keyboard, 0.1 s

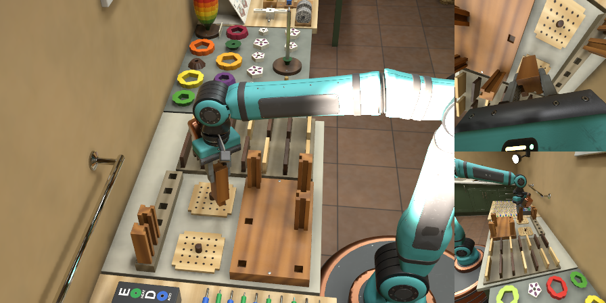R -66 952 987, 0 100 1, -88 0 -48, 36. Camera 1928, -3 66 75, 100 5 0

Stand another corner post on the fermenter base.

> d18 s18 q6 x10
